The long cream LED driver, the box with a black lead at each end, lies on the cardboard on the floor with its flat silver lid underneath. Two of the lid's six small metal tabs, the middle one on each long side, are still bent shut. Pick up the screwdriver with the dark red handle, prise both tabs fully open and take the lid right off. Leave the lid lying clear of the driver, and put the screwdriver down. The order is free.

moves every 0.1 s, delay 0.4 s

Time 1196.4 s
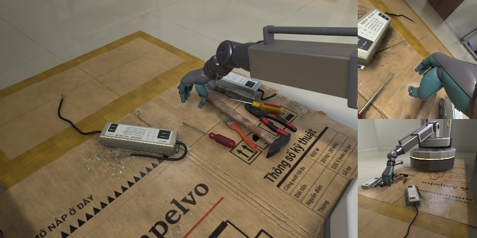C543 R507643431500600500416500554045t515517622i521578623m504578623r487578619l473580607e546584400

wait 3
R496498497500504500500t500497500i500503500m500503500r500503500l500502500
R493495493499509500500t500494500i500506500m500506500r500506500l500505499
R489491489499514501500t500491500i500509500m500509500r500509500l500508498
R487489488499517501500t500489500i500511500m500511500r500511500l500508497
R485488486499519501500t500488500i500511499m500511500r500511500l500508497
R484489486499519501500t500488500i500511498m500511500r500509500l500508497
R482492484499519501500m500508500r500508500l499507497
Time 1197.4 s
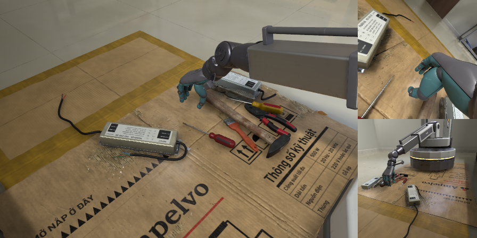C543 R505642429500600499420501561053t515514622i521582623m504582623r487582619l473583606e542582395

R481495482499519501500
R479498481500520501500
R477500480500520501500
R476501480500519501500
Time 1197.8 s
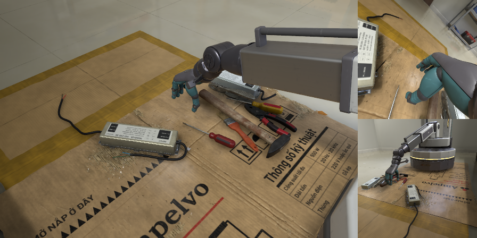C543 R499637423498600498439501579081t515500622i521595622m504595623r487595620l473593602e534578385

R477501480500519500500
R477502479500519500500
R477502479499519501500
R476502479499519501500
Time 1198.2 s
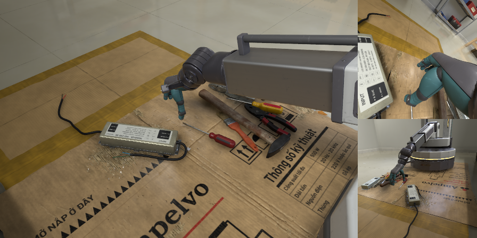C543 R490636415497600498464500593086t515497622i521598621m504598623r487599619l472597601e521578374

R477501480500519500500
R478501481500518500500
R481502484500516500500
R487502488499511500500
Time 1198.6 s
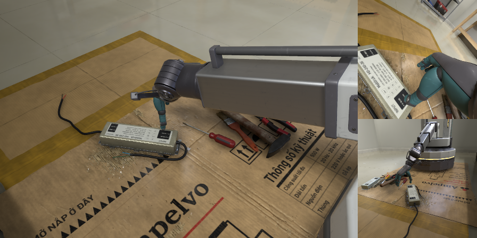C543 R480637407496600499490500600086t515497622i521598621m504598623r487599619l472597601e506579365

R492501493499506500500
R497500497
R499500499500501500500
hold
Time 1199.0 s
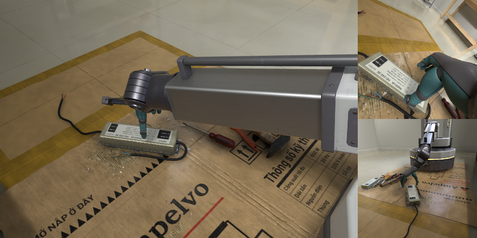C543 R472637400496600501515500599086t515497622i521598621m504598623r487599619l472597601e493580359

hold
hold
hold
hold
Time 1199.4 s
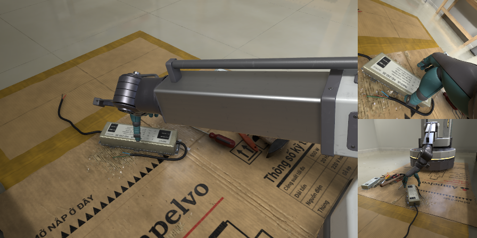C543 R470637398496600501519500598086t515497622i521598621m504598623r487599619l472597601e492580358

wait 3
R500506500
R499512500
R499516500
R499515500
R500515500
R500515500
R500515500
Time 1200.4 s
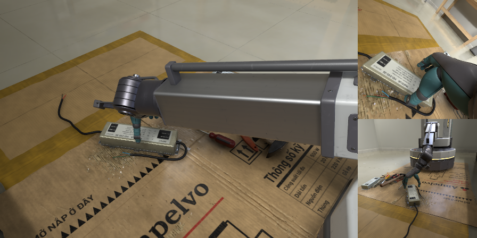C543 R470641398496600501519500598086t515497622i521598621m504598623r487599619l472597601e491583358

R499513500
hold
R500502500
hold
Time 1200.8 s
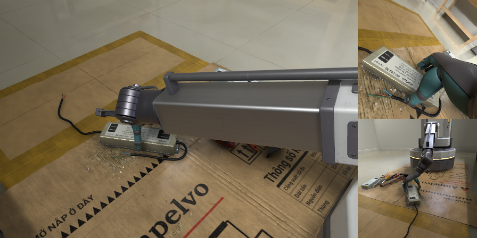C543 R470647398496600501519500598086t515497622i521598621m504598623r487599619l472597601e491589358

hold
Rt500502500i500497501m500497500r500497500l500497501
Rt500504500i500495501m500496500r500495500l500496502
Rm500496500l500497501
Rt500504500i500496501m500496500r500495500
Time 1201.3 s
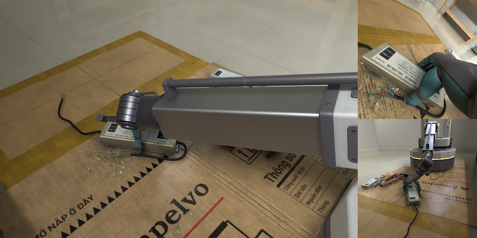C543 R470650398496600501519500598086t515497622i521597621m504598623r487598620l472596601e491591358

Rt500504500i500497501m500496500r500495500l500498501
Rt500504500i500494501m500496500r500495500l500496501
Rt500504500i500501500m500495500r500495500l500496502
Rt500503500m500495500r500495500
Rt500503500m500495500r500495500l501500500
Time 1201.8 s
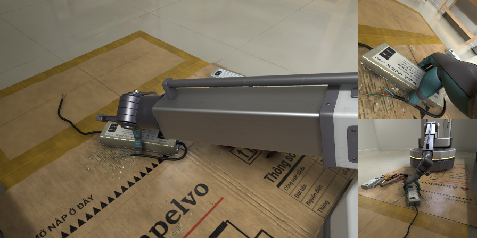C543 R470650398496600501519500598076t515502622i521592622m504592623r487592620l472593603e491590358

Rt500503500m500500499r500501500l500498501
Rt500503500r500501500l500496501
Rt500503500
Rt501515499i500491502m500494500r500498500l500501500
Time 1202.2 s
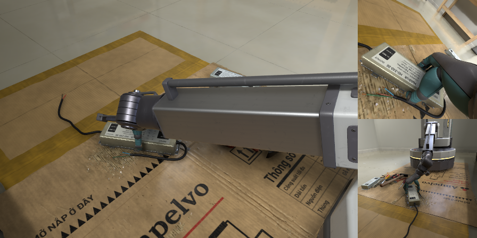C543 R470650398496600501519500598070t515506622i521593622m504588623r487588619l472589604e491590359

Rt502533494i500481502m500488500r500495500l500502499
Rt504546485i499473500m500483498r500493500l500501500
Ri499476500r500493500l500499500
Rt504547484i499474500m500483497r501493500l500498501
Rr501492500
Ri500476500l500501500
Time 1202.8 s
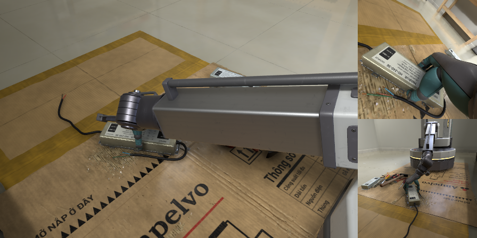C543 R470650398496600500519500598063t515510622i521589623m504587623r487587619l472589604e491590359

R500501500i500475500l500499500
Rr500493500l500498501
hold
Rl500501500
Rl500499500
Rl500498501
hold
Rl500501500
Rl500498500
R500499500
R500496500l500499500
